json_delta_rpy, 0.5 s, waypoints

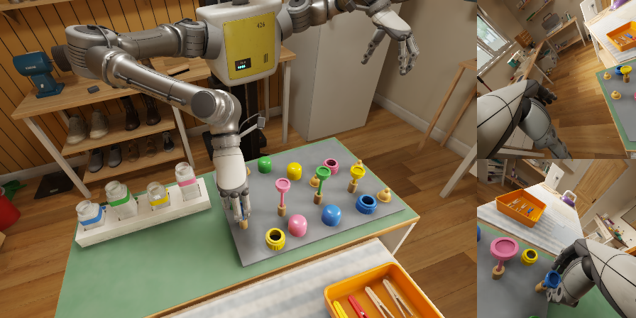R 678 -325 939, 0 0 -100, 94 -35 0, 38, tips 14 23 134, 26 78 135, 7 77 135, -11 43 72. L 530 242 1096, 0 0 -100, -96 -29 0, 104, tips 9 10 133, 25 -112 135, 7 -113 135, -11 -113 131. Base. Camera 1024 -445 1413, -70 26 -66, 42 90 -9

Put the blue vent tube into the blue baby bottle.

{"right": {"position": {"x": 0.0, "y": 0.0, "z": -4.0}, "rotation": {"roll": -0.1, "pitch": 0.1, "yaw": 0.9}, "grip": 0.15, "thumb": {"thumb_x": 1.0, "thumb_y": 12.5, "thumb_z": -2.2}, "index": {"index_x": -0.8, "index_y": -8.4, "index_z": -0.8}, "middle": {"middle_x": 0.0, "middle_y": -8.1, "middle_z": -1.7}, "ring": {"ring_x": 0.0, "ring_y": 0.0, "ring_z": -2.5}}, "left": {"position": {"x": -0.2, "y": -0.1, "z": 0.1}}, "base": {"forward": 0.0, "left": 0.1, "turn_left": 0.0}}
